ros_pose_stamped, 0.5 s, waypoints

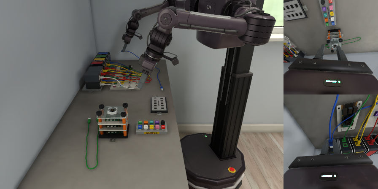R 504 -573 139, 39 -11 -91, 27 96 0, 13. L 555 292 250, 34 -17 -93, 47 88 1, 40. Base. Camera 734 1112 640, -19 -86 -47, -97 23 -3
right_pose: {position: {x: 0.5040, y: -0.5733, z: 0.1392}, orientation: {x: 0.134, y: 0.969, z: -0.027, w: 0.206}}
right_gripper: {position: 0.0127}
left_pose: {position: {x: 0.5549, y: 0.2922, z: 0.2496}, orientation: {x: 0.239, y: 0.952, z: -0.043, w: 0.187}}
left_gripper: {position: 0.0402}
base: {forward: 0.0000, left: 0.0000, turn_left: 0.000}

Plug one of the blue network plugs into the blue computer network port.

right_pose: {position: {x: 0.5366, y: -0.5821, z: 0.0797}, orientation: {x: 0.133, y: 0.969, z: -0.028, w: 0.207}}
right_gripper: {position: 0.0000}
left_pose: {position: {x: 0.5550, y: 0.2925, z: 0.2494}, orientation: {x: 0.239, y: 0.952, z: -0.044, w: 0.187}}
base: {forward: 0.0001, left: 0.0002, turn_left: 0.000}
